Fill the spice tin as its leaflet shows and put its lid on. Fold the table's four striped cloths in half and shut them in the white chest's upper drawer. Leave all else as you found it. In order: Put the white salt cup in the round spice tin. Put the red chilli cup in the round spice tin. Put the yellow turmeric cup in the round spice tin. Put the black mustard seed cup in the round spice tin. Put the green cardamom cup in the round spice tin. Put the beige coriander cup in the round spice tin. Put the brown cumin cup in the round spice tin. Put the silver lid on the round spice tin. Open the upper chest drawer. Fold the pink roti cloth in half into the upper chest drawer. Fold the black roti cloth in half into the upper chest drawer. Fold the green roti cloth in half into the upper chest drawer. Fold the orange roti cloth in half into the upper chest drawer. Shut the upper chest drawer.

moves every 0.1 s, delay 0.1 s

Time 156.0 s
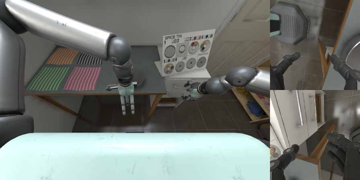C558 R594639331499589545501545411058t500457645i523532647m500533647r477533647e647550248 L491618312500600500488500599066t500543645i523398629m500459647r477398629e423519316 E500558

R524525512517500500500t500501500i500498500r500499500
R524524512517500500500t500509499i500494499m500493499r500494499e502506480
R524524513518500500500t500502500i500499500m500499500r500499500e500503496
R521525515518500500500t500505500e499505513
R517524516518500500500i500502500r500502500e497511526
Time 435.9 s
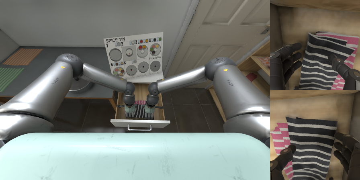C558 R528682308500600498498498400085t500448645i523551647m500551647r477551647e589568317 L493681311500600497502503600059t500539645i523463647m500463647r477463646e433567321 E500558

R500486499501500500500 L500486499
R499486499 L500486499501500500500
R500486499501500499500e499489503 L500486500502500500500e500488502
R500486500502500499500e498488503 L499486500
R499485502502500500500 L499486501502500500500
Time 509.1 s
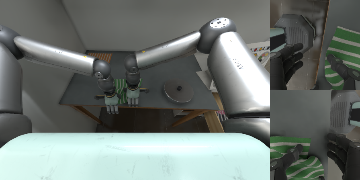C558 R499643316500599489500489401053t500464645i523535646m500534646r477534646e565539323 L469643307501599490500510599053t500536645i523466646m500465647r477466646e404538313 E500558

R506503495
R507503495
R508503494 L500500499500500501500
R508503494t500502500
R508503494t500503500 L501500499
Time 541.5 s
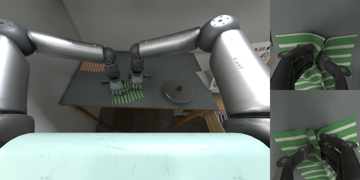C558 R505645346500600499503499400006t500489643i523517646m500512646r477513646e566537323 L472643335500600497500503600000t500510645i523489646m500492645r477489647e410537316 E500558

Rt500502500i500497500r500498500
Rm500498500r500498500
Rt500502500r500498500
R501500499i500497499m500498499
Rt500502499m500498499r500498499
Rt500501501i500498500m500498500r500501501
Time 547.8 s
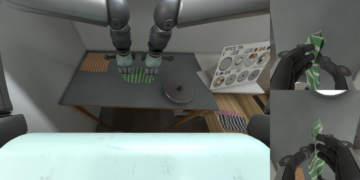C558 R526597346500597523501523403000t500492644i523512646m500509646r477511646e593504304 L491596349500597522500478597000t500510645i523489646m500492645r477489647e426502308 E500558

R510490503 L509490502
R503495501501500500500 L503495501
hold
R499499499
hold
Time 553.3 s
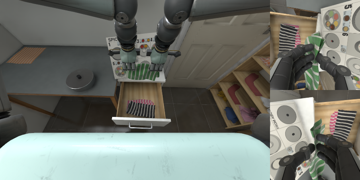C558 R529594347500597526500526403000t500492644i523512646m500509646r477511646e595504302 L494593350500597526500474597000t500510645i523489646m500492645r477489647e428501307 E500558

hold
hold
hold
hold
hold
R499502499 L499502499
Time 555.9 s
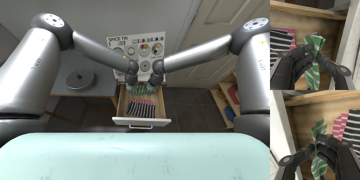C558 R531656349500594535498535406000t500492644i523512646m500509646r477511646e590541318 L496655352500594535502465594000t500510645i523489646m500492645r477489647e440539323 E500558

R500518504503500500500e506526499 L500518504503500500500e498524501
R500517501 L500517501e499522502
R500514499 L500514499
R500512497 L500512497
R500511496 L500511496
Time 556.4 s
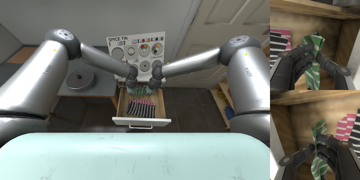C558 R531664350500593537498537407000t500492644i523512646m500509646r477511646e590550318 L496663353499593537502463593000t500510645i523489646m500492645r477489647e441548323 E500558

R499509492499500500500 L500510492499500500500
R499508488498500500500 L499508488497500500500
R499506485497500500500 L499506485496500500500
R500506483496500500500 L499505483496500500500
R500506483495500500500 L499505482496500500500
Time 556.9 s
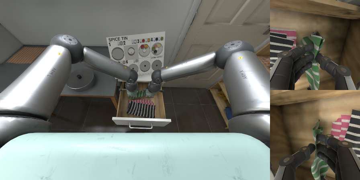C558 R531669345500594534498534406000t500492644i523512646m500509646r477511646e590554318 L496668348499594533502467594000t500510645i523489646m500492645r477489647e441551323 E500558

R499506484495500500500 L500505483496500500500
R499506484495500500500 L500506484495500500500
R499507483495500500500 L500507484495500500500
R500508484496500500500 L499508484495500500500
R500509485496500500500 L499509484495500500500
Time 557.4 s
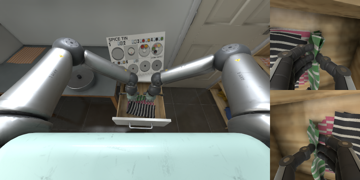C558 R531674335500597524498524403000t500492644i523512646m500509646r477511646e590557318 L496673338499597524502476597000t500510645i523489646m500492645r477489647e440554323 E500558

R500509485495500500500 L499509484496500500500
R499508485495500500500 L500508485496500500500
R499509486495500500500 L500508486495500500500e501504500
R499510486495500500500 L499509487495500500500
R500510487495500500500e495504501 L499510487495500500500
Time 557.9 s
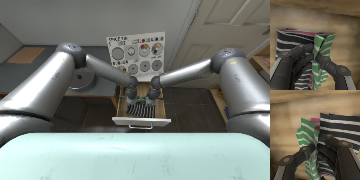C558 R531679327500599515498515401000t500492644i523512646m500509646r477511646e590561318 L496678330499599515502485599000t500510645i523489646m500492645r477489647e441558323 E500558

R500509488495500500500e494504501 L499510488495500499500
R499508489495500500500e497506500 L499509489495500499500
R499508490496500500500 L499508491496500500500
R499505494498500500500 L500505494497500500500
R500502497499500500500 L500502495
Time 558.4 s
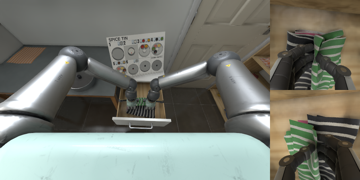C558 R531684322500600508498508400000t500492644i523512646m500509646r477511646e588563318 L496683325500600508502492600000t500510645i523489646m500492645r477489647e441562322 E500558

R500500498 L500500498
hold
hold
hold
R500500499 L499500498
R500501498 L499501497
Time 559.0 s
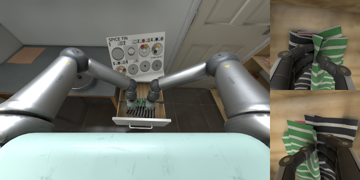C558 R531684322500600507498507400000t500492644i523512646m500509646r477511646e588563318 L496683325500600507502493600000t500510645i523489646m500492645r477489647e440562322 E500558

R499502496 L500502496
R499503494 L500502495e498510498
R500502495e501506499 L500502495e495512497
R500501497e503507498 Le496509498
Re503505498
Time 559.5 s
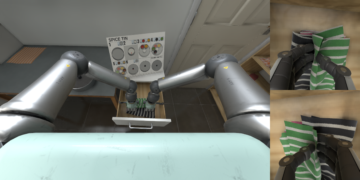C558 R531685320500600507498507400000t500492644i523512646m500509646r477511646e589566317 L496685323500600507502493600000t500510645i523489646m500492645r477489647e439566322 E500558

hold
R500499499 L500500499
hold
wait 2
Rt500491501i500502500m500505501r500503500 Lt500506500i500498500m500494502r500498500
Rt500486501i500506500m500510501r500506500 L499499498t500511500i500494500m500489502r500494500
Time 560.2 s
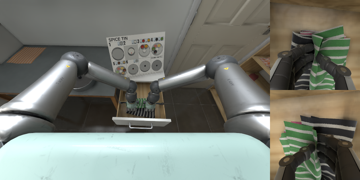C558 R531686320500600507498507400000t500492644i523512646m500509646r477511646e589566317 L496685323500600507502493600000t500510645i523489646m500492645r477489647e439566322 E500558

Rt500481501i500509500m500515501r500509500 Lt500516500i500491500m500483502r500491500
Ri500511500m500513500r500511500 Lt500514500i500489500r500489500
Rt500489500i500512500m500511500r500512500 Lt500512500i500488500m500489500r500488500
Rt500490500i500512500m500510500r500512500 Lt500511500i500488500m500491499r500488500
Rt500490500i500512500m500511500r500512500 Lt500511500i500488500m500490499r500488500
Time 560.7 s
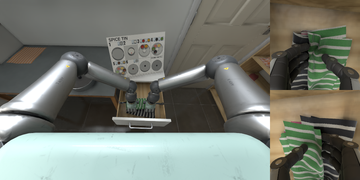C558 R531686320500600507498507400038t500471645i523526646m500527646r477526646e589566317 L496685323500600507502493600037t500528645i523474646m500473647r477474647e439566322 E500558

Rt500489500i500511500m500511500r500512500 Lt500511500i500488500m500489500r500488500
Ri500508500r500508500 Lr500492500
hold
Lt500503500
hold
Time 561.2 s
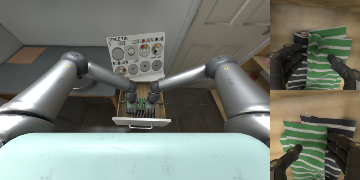C558 R531686320500600507498507400059t500461645i523537646m500538646r477537646e589566317 L496685323500600507502493600059t500539645i523462646m500463647r477463647e439566322 E500558

R500499498 L500499499
R500499497 L500499498
R500499496 L500498497
R499499496 L500498496
R499498496 L500499496
R500498497 L500499497
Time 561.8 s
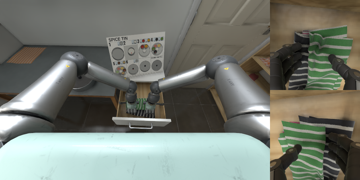C558 R531685318500600507498507400059t500461645i523537646m500538646r477537646e589566317 L496684321500600507502493600059t500539645i523462646m500463647r477463647e439566322 E500558

R500499497 L499499497
R500499497 L499498497
R500499496 L499499496
R500498497 L500499497
R500498496 L500499496
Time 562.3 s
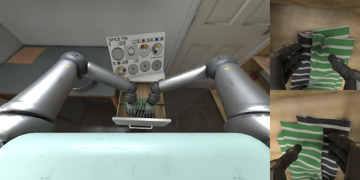C558 R531685317500600507498507400059t500461645i523537646m500538646r477537646e590566317 L496684320500600507502493600059t500539645i523462646m500463647r477463647e438566322 E500558

L500498496
R499499497 L500498496
R499499496 L500499497
L500499497
R500499498
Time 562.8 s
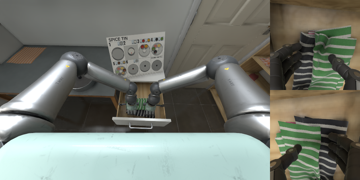C558 R531685316500600507498507400059t500461645i523537646m500538646r477537646e590566317 L496684319500600507502493600059t500539645i523462646m500463647r477463647e438566322 E500558

hold
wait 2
R500498499 L500498499t500504500i500497500m500497500r500496500
R500496499 L500496499t500507500i500493500m500493500r500493500
R499492500499500500500 L499492500t500510500i500490500m500490500r500490500
R499487501 L499487501499500500500t500512500i500489500m500488500r500489500
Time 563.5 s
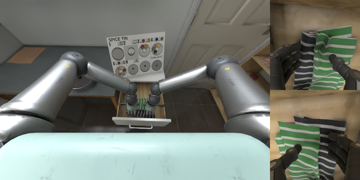C558 R531683315500600507498507400059t500461645i523537646m500538646r477537646e590565317 L496682318500600507502493600070t500544645i523457646m500457647r477457647e438565322 E500558

R500483501499500500500 L500483501t500512500i500488500m500488500r500488500
R500482501 L499482501499500500500t500513500i500488500m500488500r500488500
R500482501499500500500 L499482501498500500500t500513500i500488500m500488500r500488500
R500481501498500500500 L499483502t500513500i500488500m500488500r500488500
R499479502 L499486501499500501500t500514500i500489500m500489500r500489500
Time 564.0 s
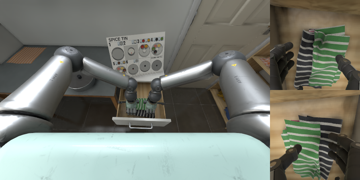C558 R531675316499600505498505400059t500461645i523537646m500538646r477537646e592559317 L496674319500600504502496600102t500560645i523441647m500441647r477441647e436559322 E500558

R500476504 L500488501498500500500i500490500m500491500r500490500
R501471507500499499500e504479501 L499492501498500500500i500494500
R502468508e503475500 L497496502498500500500e499498500
R502467509e505475498 L497497502498500500500e498497500
R502467509e506478497 L497497502498500500500
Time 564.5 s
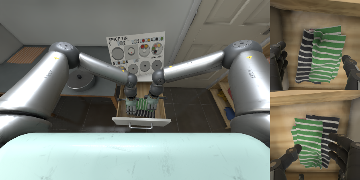C558 R532658320500600504499504400059t500461645i523537646m500538646r477537646e595548317 L495669321500600501502499600125t500572645i523429647m500430647r477429647e435556323 E500558

R502467509e507479496 L498497502497500500500
R502466510e505477496 L498496502
R502466510500499500500 L497497502498500500500
R502467509 L497498502498500500500
R504468510499500500500 L498499502497500502500
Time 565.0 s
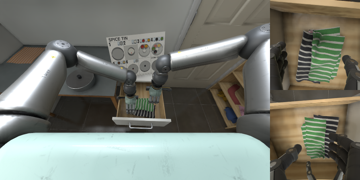C558 R534640326500600504500504400059t500461645i523537646m500538646r477537646e599536314 L494668322500600496502504600125t500572645i523429647m500430647r477429647e433555323 E500558

R507468512 L498500503497500504500
R510469514499499500500 L498502505496499506500
R512471515499499500500e506476490 L497503505496499507500
R512472515e501471490 L497503505496500508500
R512472515499499500500e501478491 L496503505496500508500
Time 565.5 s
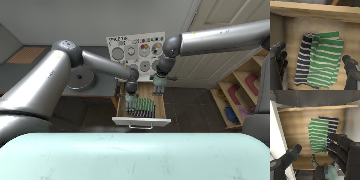C558 R538625333500600502500502400059t500461645i523537646m500538646r477537646e602523308 L492669324491599489501511599125t500572645i523429647m500430647r477429647e441556323 E500558

R512471515499499500500e504484491 L497503505496499508500
R512473514499500500500e504487492 L498504505497499508500
R509480510499500499500e498486495 L498506504497500508500
R506486507e495484496 L498508503497500507500
R502492503e495490498 L500510502498499506500
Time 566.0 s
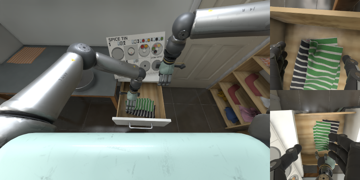C558 R544612341500600500501500400059t500461645i523537646m500538646r477537646e603514304 L491673327475595481497519598125t500572645i523429647m500430647r477429647e454559322 E500558

R500497500500500500500e497497500 L500512502499499505500
L500513501499500505500
L500512501498500505500
R499499499 L501511501498499505500
L500510500499499504500
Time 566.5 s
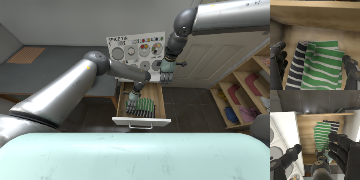C558 R545612341500600500501500400059t500461645i523537646m500538646r477537646e603513304 L491679328466591477494522597125t500572645i523429647m500430647r477429647e466566318 E500558

L500506499500500502500
L500503500
hold
L499499499500500500500
hold
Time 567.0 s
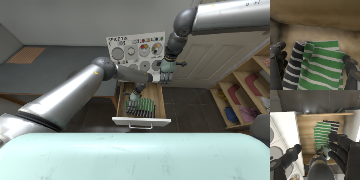C558 R545611342500600500501500400059t500461645i523537646m500538646r477537646e603513304 L491681328464590477493522597125t500572645i523429647m500430647r477429647e469568317 E500558

hold
hold
hold
R498499499
L498500499
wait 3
L500500499
L500501499
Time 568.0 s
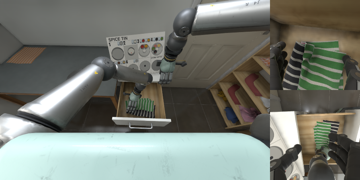C558 R544611342500600500501500400059t500461645i523537646m500538646r477537646e603513304 L491682328464590477493522597125t500572645i523429647m500430647r477429647e468569317 E500558

L499503499
L499504499
L499505499
L499505499
L500505499
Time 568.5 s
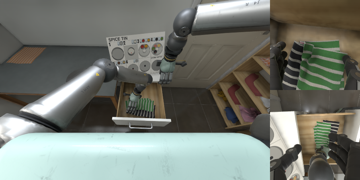C558 R544611342500600500501500400059t500461645i523537646m500538646r477537646e603513304 L491684328464590477493522597125t500572645i523429647m500430647r477429647e469571316 E500558

L500504499
L500503499
L499502498
L499501498
hold
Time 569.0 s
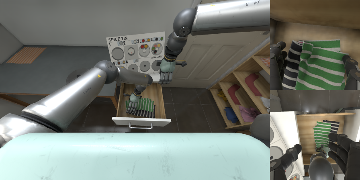C558 R544611342500600500501500400059t500461645i523537646m500538646r477537646e603513304 L491686328464591477493522597125t500572645i523429647m500430647r477429647e470572316 E500558

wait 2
L498501499
L497501499499500500500
hold
L495501498t500500499
L494501498
L493501498
L493501498
